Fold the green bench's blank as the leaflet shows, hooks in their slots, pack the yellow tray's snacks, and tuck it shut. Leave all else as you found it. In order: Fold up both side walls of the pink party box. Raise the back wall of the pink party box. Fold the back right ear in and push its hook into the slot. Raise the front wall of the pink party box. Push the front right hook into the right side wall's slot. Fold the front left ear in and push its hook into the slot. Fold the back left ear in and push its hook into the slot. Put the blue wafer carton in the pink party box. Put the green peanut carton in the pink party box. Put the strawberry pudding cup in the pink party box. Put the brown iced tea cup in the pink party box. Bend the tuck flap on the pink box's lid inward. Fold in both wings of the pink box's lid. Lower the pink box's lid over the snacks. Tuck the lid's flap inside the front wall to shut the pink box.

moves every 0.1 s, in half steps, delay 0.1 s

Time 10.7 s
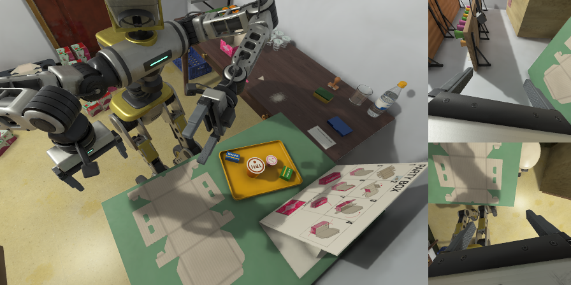C556 R442626308500600500435500424110e373585320 L499599309459516410523597507110e547582426

L594618536556422592500e520526518
L584630556553420585500e520528518
L576630577553416579500e518524519
L572614594552414574500e514512525
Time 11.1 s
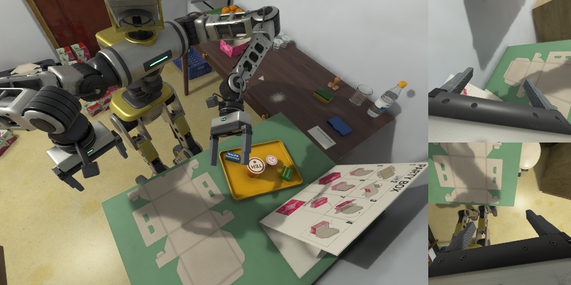C556 R442626308500600500435500424110e373585320 L522627316499543410433567533110e552589430

L565586603546414568500e510498530
L554558604540418559500e508488533
L540540604536422551500e506484533
L526532602533428544500e504484532
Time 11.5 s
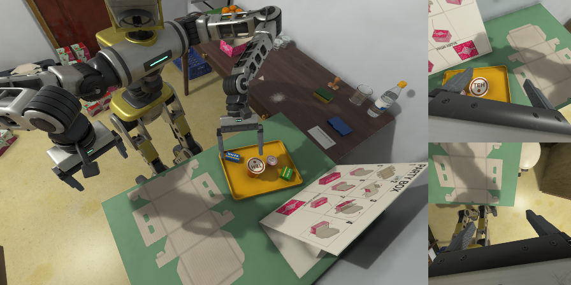C556 R442625308500600500435500424110e373585320 L534645335516573433402520498110e555590437

L514524599533434540500e502488530
L503518594532438534500e501488525
L497510586529444529500e502490523
L493506579529452524500e502492523
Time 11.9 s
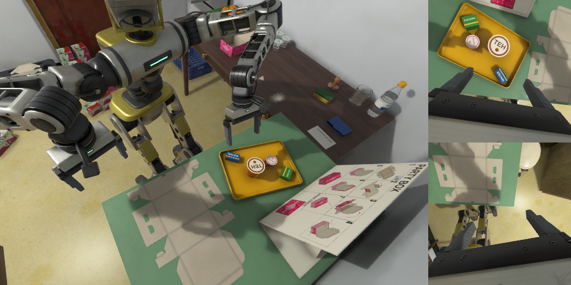C556 R442626308500600500435500424110e373585320 L539653360515593468417494444110e556587444

L489502570525458521500e501494519
L488498559522464518500e500494516
L489496549519472514500
L489496539516478511500
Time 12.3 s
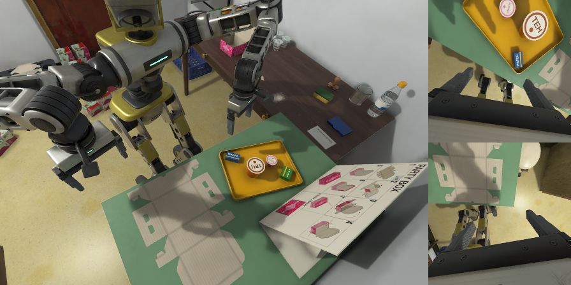C556 R442626308500600500435500424110e373585320 L536654376506599490442495419110e556586448

L493498527511484507500
L495498517507490504500
hold
L499500502
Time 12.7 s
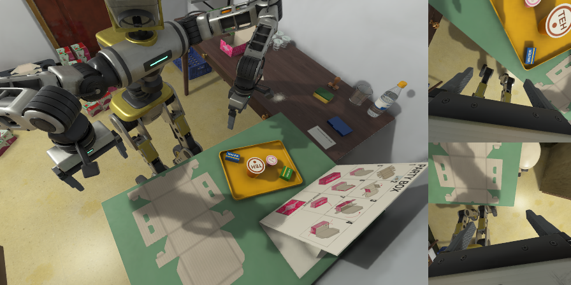C556 R442626308500600500435500424110e373585320 L535653383500600499453500412110e556586450

hold
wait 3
R503500503502500499500
R509502506505500495500
R513504512509502490500
